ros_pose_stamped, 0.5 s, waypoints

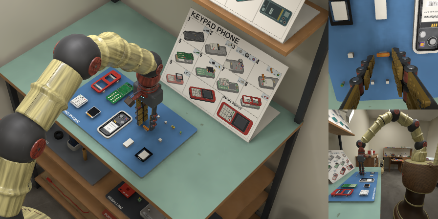R 672 147 51, 0 1 -100, -2 100 1, 34. Camera -156 -689 1502, 48 44 -76, 70 -71 3
pose: {position: {x: 0.6715, y: 0.1469, z: 0.0511}, orientation: {x: 0.012, y: -1.000, z: -0.003, w: 0.002}}
gripper: {position: 0.0336}

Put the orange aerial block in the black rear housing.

pose: {position: {x: 0.6728, y: 0.1469, z: 0.0406}, orientation: {x: 0.012, y: -1.000, z: 0.000, w: -0.001}}
